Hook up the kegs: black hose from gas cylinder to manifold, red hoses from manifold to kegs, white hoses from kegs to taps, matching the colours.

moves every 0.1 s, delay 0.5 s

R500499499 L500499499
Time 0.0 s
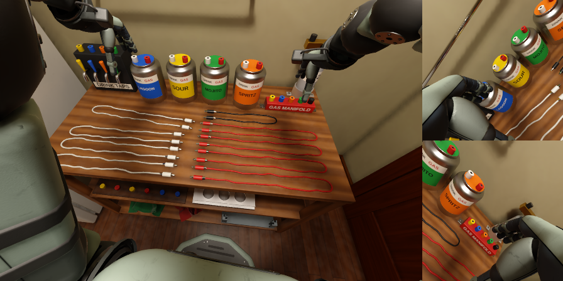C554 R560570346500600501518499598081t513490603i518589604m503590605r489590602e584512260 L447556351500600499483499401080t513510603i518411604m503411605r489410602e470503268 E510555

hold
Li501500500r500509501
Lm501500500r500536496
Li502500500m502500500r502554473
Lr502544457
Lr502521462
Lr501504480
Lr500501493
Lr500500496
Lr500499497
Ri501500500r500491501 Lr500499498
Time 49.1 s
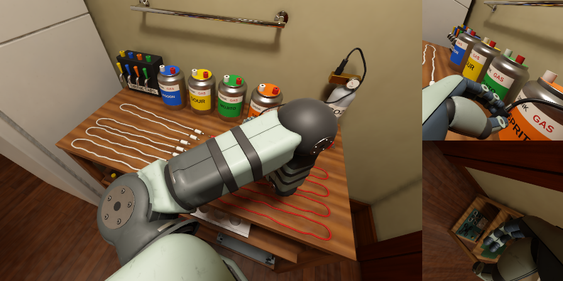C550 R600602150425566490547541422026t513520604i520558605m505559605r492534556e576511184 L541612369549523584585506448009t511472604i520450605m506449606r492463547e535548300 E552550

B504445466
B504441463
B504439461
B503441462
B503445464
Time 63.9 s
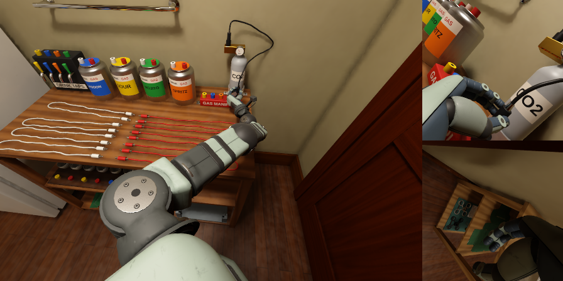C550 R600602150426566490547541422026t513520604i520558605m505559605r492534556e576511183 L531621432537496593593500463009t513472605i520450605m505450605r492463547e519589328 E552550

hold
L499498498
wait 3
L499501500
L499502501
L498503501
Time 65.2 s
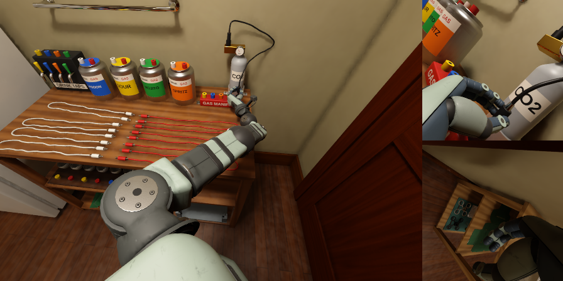C550 R600602150426566490547541422026t513520604i520558605m505559605r492534556e576511184 L532622433537495593593500463009t513472605i520450605m505450605r492463547e518593329 E552550

hold
L498500500
L498496499
L497495497
L496496495
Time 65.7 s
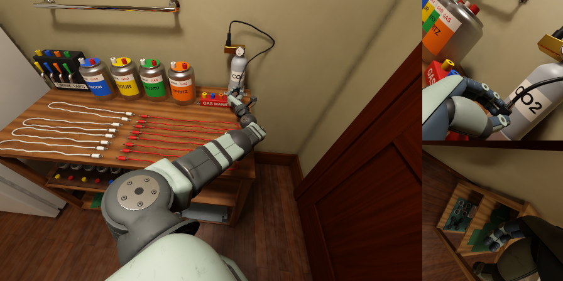C550 R600602150426566490547541422026t513520604i520558605m505559605r492534556e576511184 L532622433537494593593500463009t514472605i521450605m506450605r492463547e516596329 E552550

L497499496
L498502497
L498505499
L498504499
L498504499t500477490m499511494
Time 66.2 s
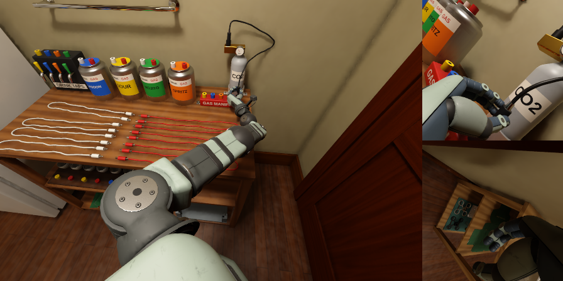C550 R600602150426566490547541422026t513520604i520558605m505559605r492534556e576511183 L531621432537496593593500463009t513472605i520450605m505450605r492463547e518591329 E552550

hold
L499503500
hold
hold
L498499499
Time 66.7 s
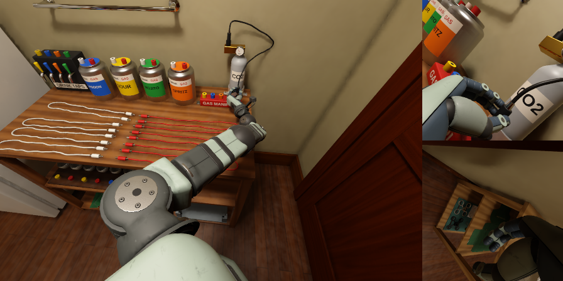C550 R600602150426566490547541422026t513520604i520558605m505559605r492534556e576511184 L531622432537495593593500463009t514472605i521449605m505450605r492463547e518592329 E552550

L499496499
L501496499
L503497499
L502500498
L500503499
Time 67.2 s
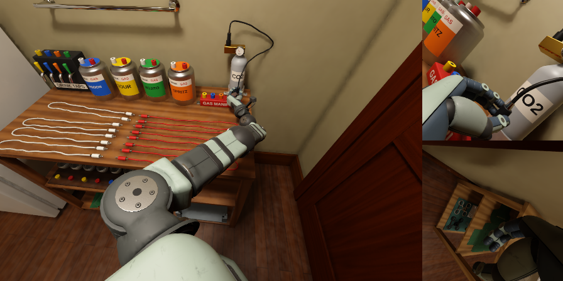C550 R600602150426566490547541422026t513520604i520558605m505559605r492534556e576511184 L531622432537495593593500463009t514472605i521449605m505450605r492463547e518592329 E552550

L499503499
L498504499
L499504499
hold
hold
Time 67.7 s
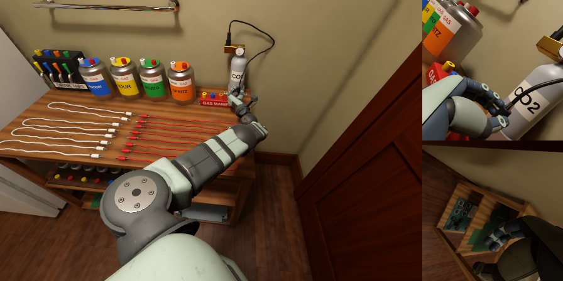C550 R600602150426566490547541422026t513520604i520558605m505559605r492534556e576511184 L532621431537496593593500463009t512472604i520450605m505449605r492463547e519591328 E552550

hold
L498500500
L498496499
L496496498
L494497497
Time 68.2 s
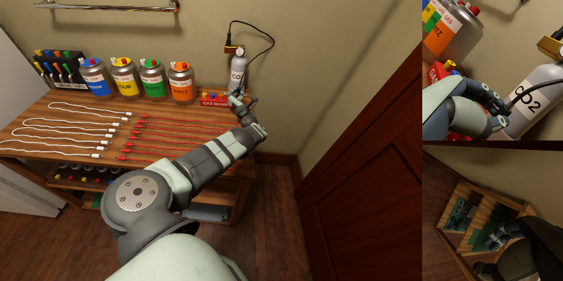C550 R600602150426566490547541422026t513520604i520558605m505559605r492534556e576511184 L532622432537495593593500463009t513471604i521450605m505449605r492463547e518593329 E552550

L495500498
L497502499
L498504500
L499504499
L499504499
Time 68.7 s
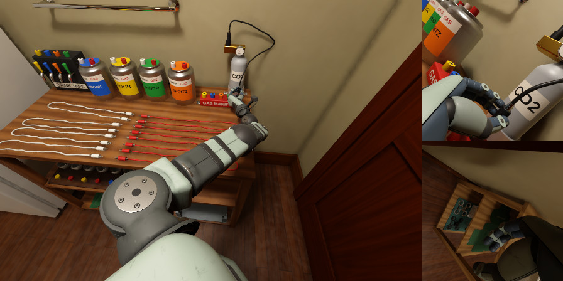C550 R600602150426566490547541422026t513520604i520558605m505559605r492534556e576511184 L532621431537496593593500463009t512471604i520450605m505449605r492463547e519590328 E552550

hold
hold
L498499499
L497494497i497511496m500511495
L495493490500500500500
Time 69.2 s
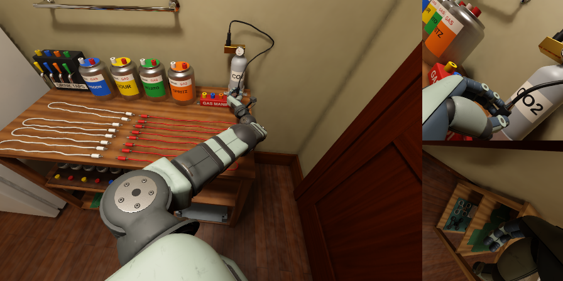C550 R600602150426566490547541422026t513520604i520558605m505559605r492534556e576511184 L531622431537495593593500463009t513472604i521450605m505449605r492463547e519591329 E552550

L492493482e512480495
L490497476501500499500
L489499474502500499500
L490501477
L491501481501499500500
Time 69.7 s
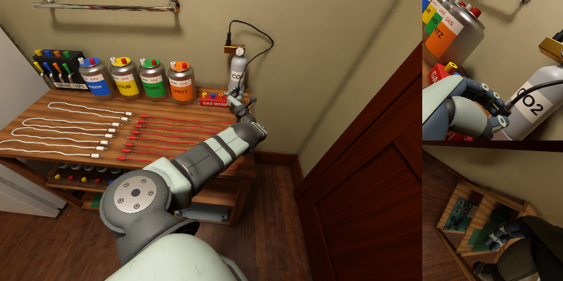C550 R600602150426566490547541422026t513520604i520558605m505559605r492534556e576511184 L531621430537496593593500463009t512471604i520450605m505449605r492463547e519588329 E552550

L493500485
L495500489
L497500493
hold
hold
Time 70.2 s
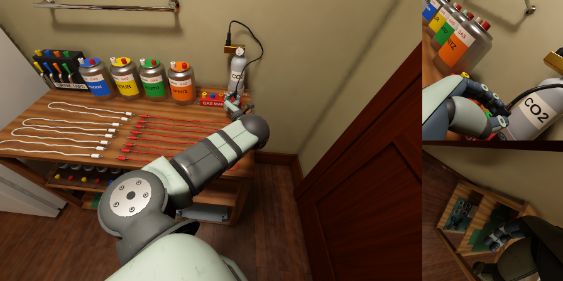C550 R600602150426566490547541422026t513520604i520558605m505559605r492534556e576511184 L526620419538494592593500462009t512471604i519450605m506449605r492463547e524579326 E552550

hold
L499499500
L499499500
hold
hold
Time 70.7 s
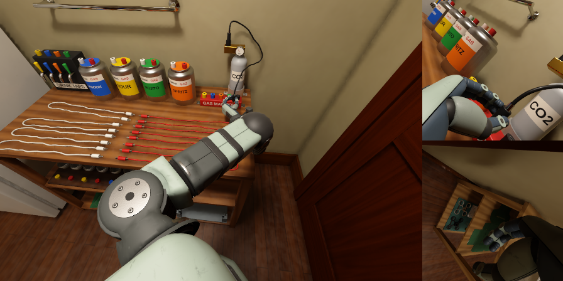C550 R600602150426566490547541422026t513520604i520558605m505559605r492534556e576511184 L525620414537494593593500463009t512471604i519450605m506449605r492463547e525577325 E552550

L501500507501500499500
L505500516
L508500525501501498500
L510500531
L510500529
L509501524500500499500
